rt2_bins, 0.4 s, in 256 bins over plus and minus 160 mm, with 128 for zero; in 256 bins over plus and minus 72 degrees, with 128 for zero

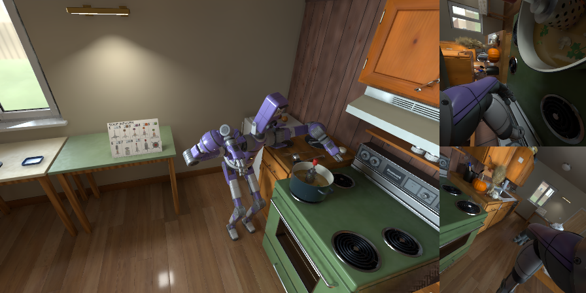R 359 -307 314, 17 0 -99, 99 0 17, 96, tips 15 -12 123, 21 106 124, 4 106 125, -13 107 122. L 428 426 229, 12 73 -67, -96 25 11, 55, tips 15 -12 124, 24 -81 125, 6 -82 125, -10 -40 66. Base. Camera 1143 -817 1039, -76 37 -53, 43 90 2

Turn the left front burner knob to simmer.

0 128 128 128 128 128 128 0 128 128 128 128 128 128 128 128 128 128 128 128 124 188 104 156 127 127 110 128 128 128 128 128 128 128 128 128 128 128 128 128 128 128
